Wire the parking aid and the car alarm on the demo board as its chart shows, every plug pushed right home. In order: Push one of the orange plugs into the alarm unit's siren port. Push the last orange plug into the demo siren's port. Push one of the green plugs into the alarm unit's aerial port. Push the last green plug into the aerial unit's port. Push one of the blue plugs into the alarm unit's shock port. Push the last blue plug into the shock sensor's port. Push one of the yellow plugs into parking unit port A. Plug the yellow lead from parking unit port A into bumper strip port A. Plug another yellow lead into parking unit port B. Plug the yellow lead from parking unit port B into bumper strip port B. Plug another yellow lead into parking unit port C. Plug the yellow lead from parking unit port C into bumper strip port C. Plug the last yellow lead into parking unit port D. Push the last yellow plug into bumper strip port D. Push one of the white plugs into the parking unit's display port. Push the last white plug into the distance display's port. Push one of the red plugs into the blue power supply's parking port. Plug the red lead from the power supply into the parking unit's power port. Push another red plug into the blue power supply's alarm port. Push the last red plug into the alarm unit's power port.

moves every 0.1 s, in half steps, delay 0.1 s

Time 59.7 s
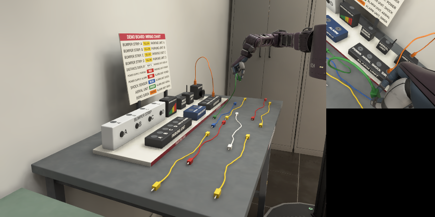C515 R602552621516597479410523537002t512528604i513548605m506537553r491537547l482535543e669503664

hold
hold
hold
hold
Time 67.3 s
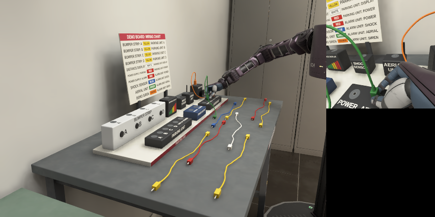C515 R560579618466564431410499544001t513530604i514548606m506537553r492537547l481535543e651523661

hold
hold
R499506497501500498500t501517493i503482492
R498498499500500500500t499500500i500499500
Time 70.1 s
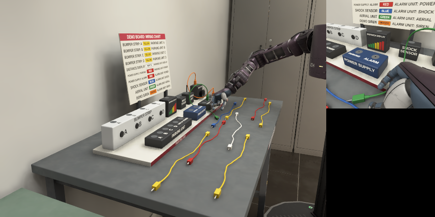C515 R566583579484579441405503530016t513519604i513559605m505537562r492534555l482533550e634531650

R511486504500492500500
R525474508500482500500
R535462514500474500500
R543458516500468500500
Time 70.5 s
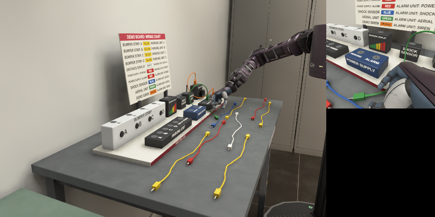C515 R568581580487579440403503524016t513519604i513559605m505537562r492533555l482533550e636528652

R545452517500466500500
R546454515500464500500
R546452515500464500500
R546454515500466500500
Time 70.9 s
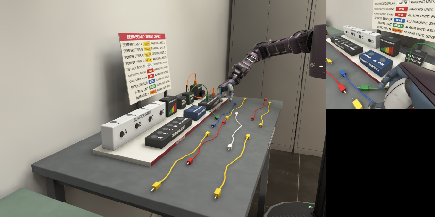C515 R578572583501579439400503501016t513519604i513559605m505537562r492533555l482533550e642517659

R544454512500466500500
R539458511498470499500
R524472504498480499500
R511490499
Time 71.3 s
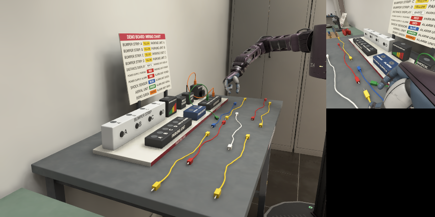C515 R587563587515579440402502479016t513519604i513559605m505537562r492533555l482533550e649509663

hold
hold
hold
hold
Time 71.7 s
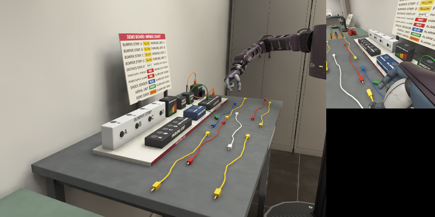C515 R588562587517579441403502475016t513519604i513559605m505537562r492533555l482533550e650509663

hold
R503500497
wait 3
B502504500
B508515500
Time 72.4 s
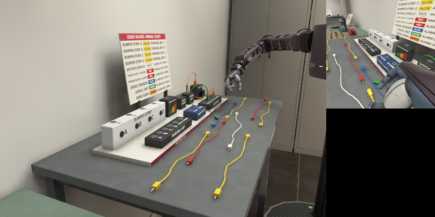C515 R588562587517579441403502475016t513519604i513559605m505537562r492533555l482533550e650509663

B516528500
B522537500
B522538500
B518531500
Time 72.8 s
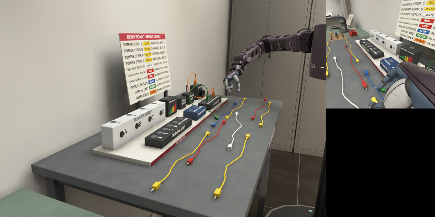C515 R583562576517579441403502475016t513519604i513559605m505537562r492533555l482533550e645509652

B511519500
hold
hold
hold
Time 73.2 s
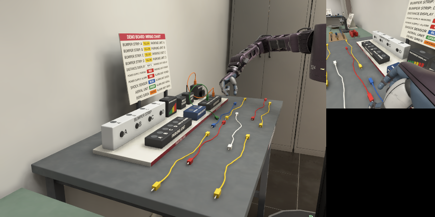C515 R578562566517579441403503475016t513519604i513559605m505537562r492533555l482533550e640509642

hold
hold
hold
hold
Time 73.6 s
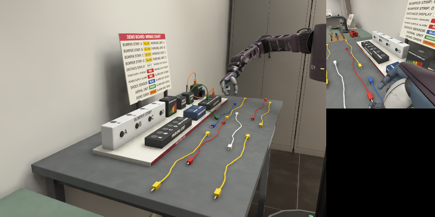C515 R578562567517579441403502475016t513519604i513559605m505537562r492533555l482533550e640509643

hold
R478512510
R453526522
R435544531
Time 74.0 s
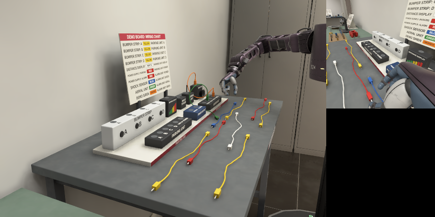C515 R578562567517579441403502475016t513519604i513559605m505537562r492533555l482533550e640509642

R437556532
R456564524502502501500
R479568512
R494560504
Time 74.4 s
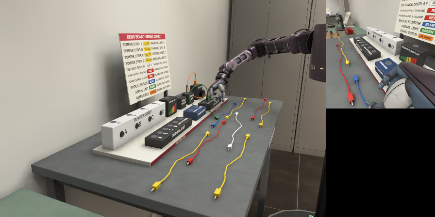C515 R565574574518578440403503475016t513519604i513559605m505537562r492533555l482533550e632514639

R499546502
R502526501
hold
hold
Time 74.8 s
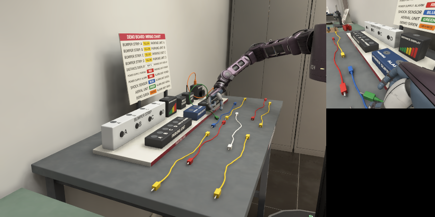C515 R564584575517579441403503476016t513519604i513559605m505537562r492533555l482533550e631519637

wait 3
R501498498
hold
hold
R497506484500502500500
R492516472500504500500
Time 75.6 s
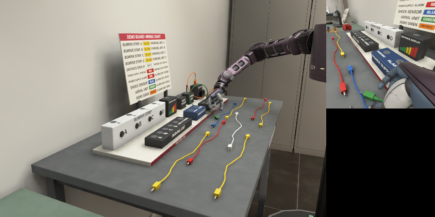C515 R564584575517579441403503476016t513519604i513559605m505537562r492533555l482533550e631519637

R491526470500506500500
R494530475
R499528485
R502522494500502500500
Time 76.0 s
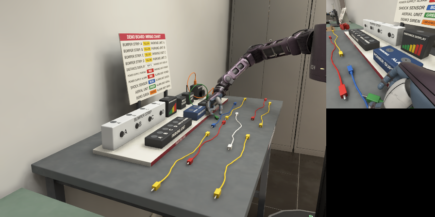C515 R562588570515579440402503479016t513519604i513559605m505537562r492533555l482533550e626522634

R501512498
hold
hold
R501510496t500504500i500497500
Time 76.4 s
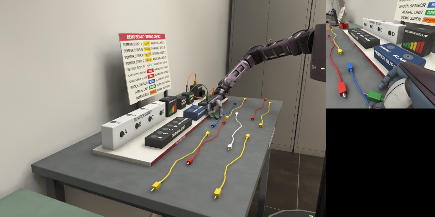C515 R563591569514579440402502480016t513519604i513559605m505537562r492533555l483533550e626523633

R501514496
Ri500496500
Rt500503500i500497500
Rt500503500i500496500
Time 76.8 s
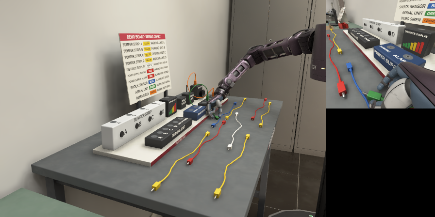C515 R562591569513580441402501480011t513523604i513556605m505537562r492533555l483533549e626523633

Ri500496500
Rt499503500i500496500
Rt500503500i501496500
Rt500503500i501496500
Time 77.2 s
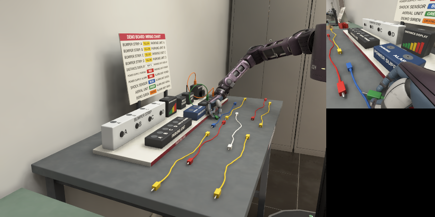C515 R562591569512580441402500480006t513526604i513552605m505537562r492533555l483533549e626523633

Rt500499500
Rt500503499i500497499
Rt501508498i501493497m500500498r500501499l500500499
Rt501512497i501490496m500500497r500500497l500500498
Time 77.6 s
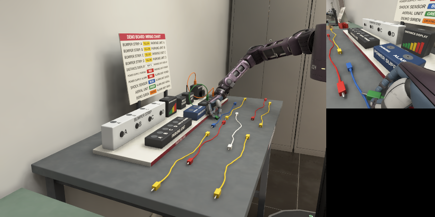C515 R562591569512580441402500480004t513526604i514549605m505537562r492533555l483533549e626523633

hold
Ri502490497m500500497l500500498
Rr500500498l500500498
Rm500500497r500500498
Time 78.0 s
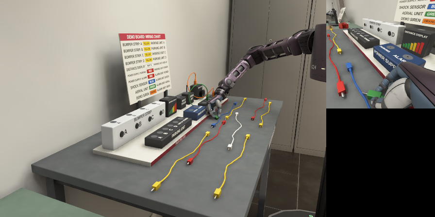C515 R562591570512580441402500480002t513528604i513549605m505537559r492533552l483533547e626523633

Rr500500498l500500498
Ri501490496m500500498r500500498
Rm500500498r500501498l500501498
R504496495499500496500
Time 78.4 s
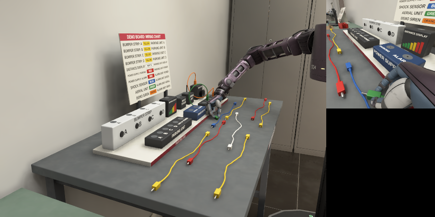C515 R562591570512580441402500480002t513528604i514548605m505537555r492533550l483533545e626523633

R503470499501500498500e498468508
R501446498506502500500m500501499r500501499l500501499e491444508
R504440495513504498500t501510497i501491497e495438509
R504442493520506498500t501508497i501493497m500501499r500501499l500501499
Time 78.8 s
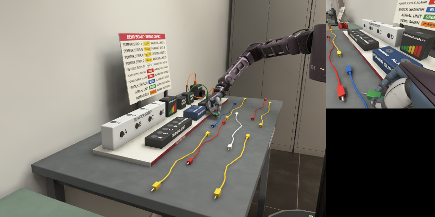C515 R562586570512581443402501480002t513528604i514548605m505537554r492534548l482534543e625517635

R501444496524508497500t501510497i501491497r500501499
R496434505530510497500t502511496i502490496
R493426515535512497500r500501499
R491426522535512495500
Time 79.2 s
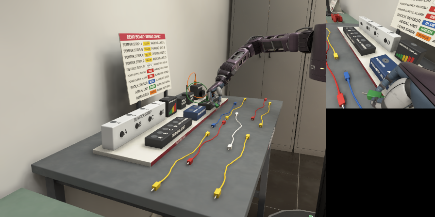C515 R562574571511589457401505486003t513528604i514549605m505538553r492535547l482535543e626509636

R489430528536512493500
R485434533538512493500
R483440539537510495500e485458489
R479446546537510495500
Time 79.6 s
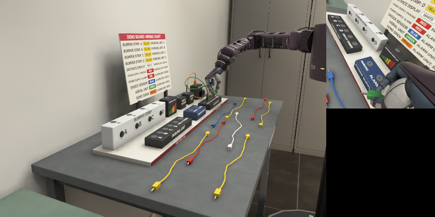C515 R559560578511597480401511498003t513528604i514549605m505538553r492535547l482535542e624502635

R477454551538512493500
R473464556538512493500
R468474559537510495500e480474483
R467486561535508497500e479474481
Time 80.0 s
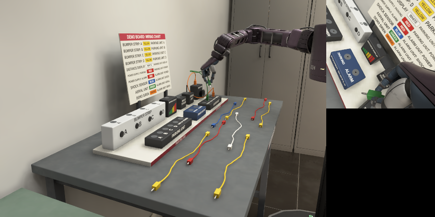C515 R554550589514599504401514509003t513528604i514549605m505538553r492535547l482535542e620495632

R469492557532508498500e481476481
R474498546527508496500e480478479
R480500536524508497500e480480479
R484502530522508497500t501508498i500491497r499501500
